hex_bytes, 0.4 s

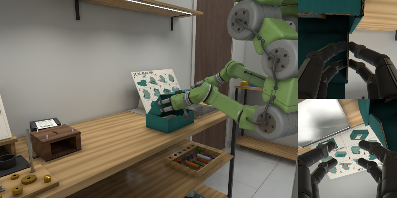R 275 218 1208, -57 57 60, -81 -28 -52, 39, tips 18 -28 146, 18 28 147, -18 27 146, -18 -28 146. L 62 250 1021, -69 36 63, -67 1 -74, 0, tips 18 6 145, 18 -5 146, -18 -5 146, -18 7 146. Base. Camera 377, 0 20 98, 100 1 0

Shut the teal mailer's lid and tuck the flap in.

6A093A76890D9A9E36AFC800800800800800800800800800800800800801802805800800800FFF800800800800800800800800800800800800800800800
